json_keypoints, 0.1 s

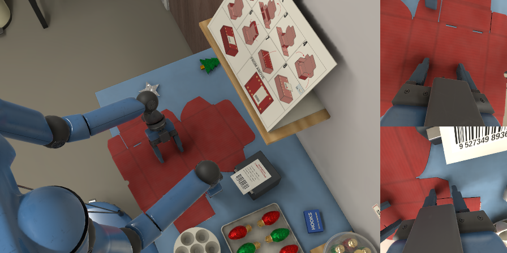R 481 -209 20, 11 6 -99, -24 -97 -9, 40. L 471 -24 20, -14 -56 -81, -97 24 0, 70. Base. Camera 148 -522 1479, 28 32 -90, 71 -70 -3
{"right": {"points": [468.1, -216.5, 139.5, 488.4, -180.2, 23.1, 474.0, -238.0, 17.9]}, "left": {"points": [488.3, 43.7, 118.1, 427.9, -13.0, 20.4, 515.1, -34.8, 20.5]}, "base": [0.0, 0.0, 0.000]}

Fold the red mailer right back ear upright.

{"right": {"points": [471.5, -213.6, 130.4, 491.4, -177.1, 14.0, 477.4, -235.0, 8.8]}, "left": {"points": [487.3, 43.6, 105.8, 426.9, -12.0, 7.4, 514.2, -33.9, 7.3]}, "base": [0.1, 0.0, 0.000]}
